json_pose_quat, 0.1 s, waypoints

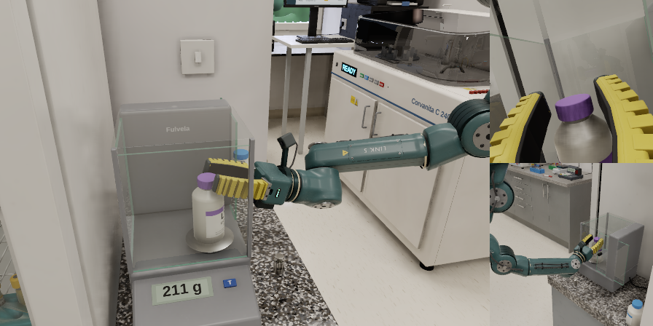R 478 -33 223, 95 11 29, 12 -99 0, 46. Camera 564 558 529, -21 -88 -43, -97 23 2
{"arm": {"position": [0.478, -0.033, 0.223], "rotation": [0.047, -0.595, -0.036, -0.801], "gripper": 0.046}}

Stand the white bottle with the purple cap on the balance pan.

{"arm": {"position": [0.411, -0.041, 0.223], "rotation": [0.045, -0.596, -0.032, -0.801], "gripper": 0.045}}
